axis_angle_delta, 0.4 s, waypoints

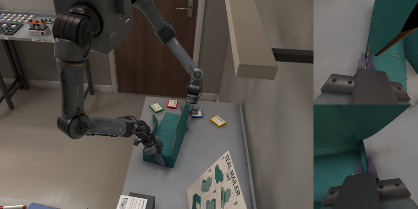R 316 -113 29, 52 -2 -86, 4 -100 5, 14. L 361 160 35, 4 -71 -71, -100 -5 0, 6. Base. Camera 590 -1003 1169, -25 72 -64, 94 33 0

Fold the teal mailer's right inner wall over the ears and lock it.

right position: 0.0 0.0 -1.7; rotation: -1.00 -0.01 -0.05 1.2; gripper: 0.6
left position: 0.0 0.0 0.0; rotation: -0.29 -0.94 -0.21 0.3; gripper: 0.0
base: 0.0 0.0 0.0
